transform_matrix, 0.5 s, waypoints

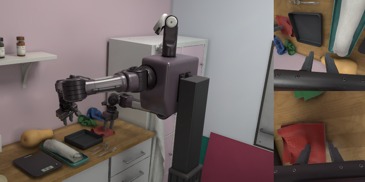R 542 -84 906, 12 7 -99, -3 -100 -7, 46. L 498 280 1065, 37 -37 -85, 8 93 -37, 29. Base. Camera -760 1256 1708, 60 -75 -27, -77 -64 6
right matrix: 0.992 -0.032 0.119 0.542 -0.040 -0.997 0.070 -0.084 0.117 -0.074 -0.990 0.906; gripper: 0.046
left matrix: -0.927 0.079 0.368 0.498 -0.067 0.927 -0.368 0.280 -0.370 -0.366 -0.854 1.065; gripper: 0.029
base: 0.000 0.000 0.000

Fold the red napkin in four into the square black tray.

right matrix: 0.992 -0.032 0.120 0.542 -0.040 -0.997 0.068 -0.084 0.118 -0.072 -0.990 0.894
left matrix: -0.927 0.078 0.368 0.497 -0.067 0.927 -0.368 0.280 -0.370 -0.366 -0.854 1.064
